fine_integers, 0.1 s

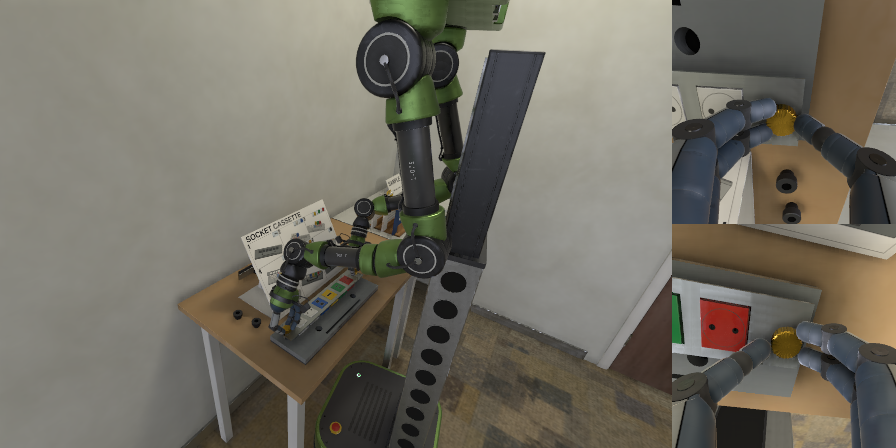R 219 -99 868, 1 -4 -100, 9 -100 4, 20, tips 0 -19 144, 12 18 146, -12 18 146. L 292 269 867, -2 -4 -100, 23 97 -4, 15, tips 0 17 144, 12 -15 146, -12 -16 146. Base. Camera -80 851 1568, 34 -82 -46, -91 -41 6
21902,-9926,86815,31010,1434,144,2049,0,-1939,14420,1152,1828,14611,-1151,1813,14606,29185,26948,86695,-3630,-31039,605,1481,0,1656,14427,1152,-1473,14589,-1151,-1596,14626,0,0,0

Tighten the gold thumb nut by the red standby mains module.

21834,-9978,86800,29141,10839,175,1967,0,-1857,14383,1152,1764,14576,-1151,1786,14579,29202,26901,86862,-9877,-29652,400,40,0,856,14127,1152,-973,14389,-1152,-996,14426,13,-6,-1
